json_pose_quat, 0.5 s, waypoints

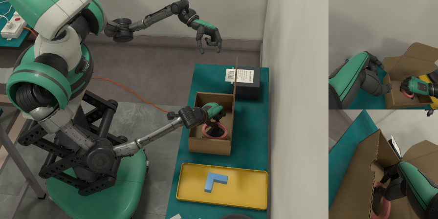R 608 5 36, 40 8 -91, 23 96 19, 0, tips 15 34 124, 16 54 125, 6 45 65, -10 42 58, -22 41 53. L 563 207 230, 17 -82 -55, -98 -20 -1, 29, tips 15 -16 124, 15 -77 125, 6 -43 74, -10 -40 66, -22 -39 59. Base. Camera 682 -970 1236, -18 64 -75, 98 17 -9
{"right": {"position": [0.608, 0.005, 0.036], "rotation": [0.197, 0.133, 0.969, 0.070], "gripper": 0.000, "thumb": [0.015, 0.034, 0.124], "index": [0.016, 0.054, 0.125], "middle": [0.006, 0.045, 0.065], "ring": [-0.010, 0.042, 0.058], "little": [-0.022, 0.041, 0.053]}, "left": {"position": [0.563, 0.207, 0.230], "rotation": [0.297, 0.680, -0.560, 0.368], "gripper": 0.029, "thumb": [0.015, -0.016, 0.124], "index": [0.015, -0.077, 0.125], "middle": [0.006, -0.043, 0.074], "ring": [-0.010, -0.040, 0.066], "little": [-0.022, -0.039, 0.059]}, "base": [0.000, 0.000, 0.000]}

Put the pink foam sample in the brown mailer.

{"right": {"position": [0.608, 0.004, 0.042], "gripper": 0.006, "thumb": [0.015, 0.030, 0.124], "index": [0.015, 0.058, 0.126]}, "left": {"ring": [-0.011, -0.040, 0.066], "little": [-0.021, -0.039, 0.059]}}
